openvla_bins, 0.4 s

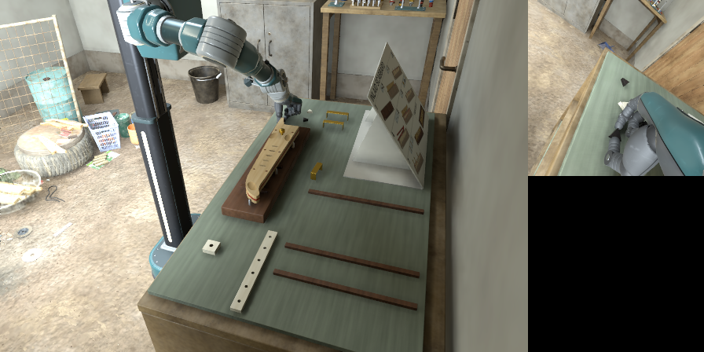R 73 -191 1427, 3 80 59, 50 -53 69, 5, tips 17 32 106, 18 61 108, 7 43 69, -10 41 61, -21 40 55. Base. Camera 700, -4 -81 -59

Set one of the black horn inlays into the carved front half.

123 106 82 129 145 141 8 128 128 128 128 128 128 128 128 128 128 128 128 128 128 128 128 128 128
